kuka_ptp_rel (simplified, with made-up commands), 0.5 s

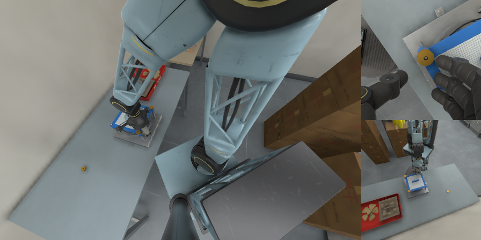R joints -26 3 14 142 -3 32 26, 360 238 180, 6 3 -100, 96 27 7, 40, tips 0 -33 176, 30 31 178, 0 30 178, -30 30 178. Torso joints 491. Camera -3 172 805, 44 -21 -87, -43 -90 0

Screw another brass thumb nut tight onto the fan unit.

PTP_REL {A1 -2.69, A2 0.57, A3 1.81, A4 -0.85, A5 -0.92, A6 0.33, A7 5.23}
GRIP(38.7)
